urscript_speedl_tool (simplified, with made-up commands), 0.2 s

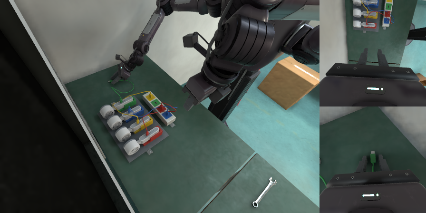R -245 718 756, -72 67 -18, -24 -1 97, 34. L 115 333 277, -13 98 17, 79 0 61, 29. Base. Camera 734, 6 79 61, 100 -7 0

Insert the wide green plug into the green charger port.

right: speedl(in_tool([-0.001, 0.003, 0.002, 0.00, 0.00, 0.00]), a=5)
right: rq_move(254)
left: speedl(in_tool([0.000, 0.000, 0.000, 0.00, 0.00, 0.00]), a=5)
left: rq_move(188)
set_base([0.000, 0.000, 0.00])
